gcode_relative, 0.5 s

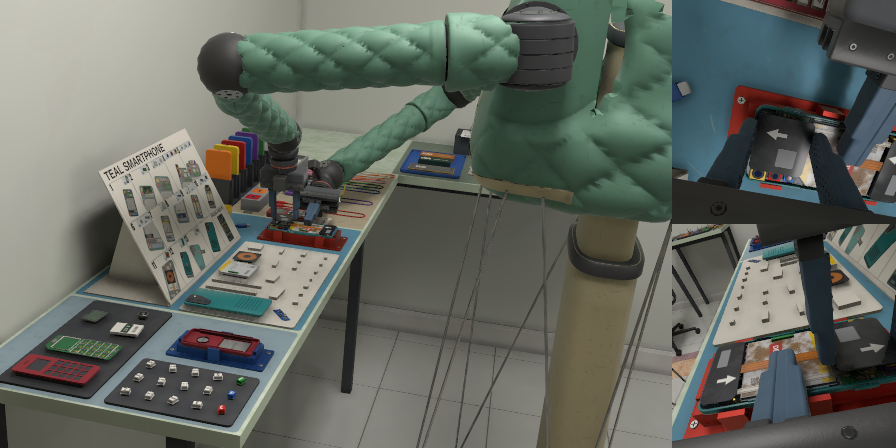R 567 -167 45, -1 95 -30, 100 1 0, 0. L 629 -163 57, -3 -12 -99, -100 -1 3, 47. Base. Camera 93 1714 723, 20 -92 -33, -97 -23 7

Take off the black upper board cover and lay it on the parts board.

T2 G91 G1 X10.7 Y46.4 Z3.5 A0.0 B0.0 C0.0 S37.2
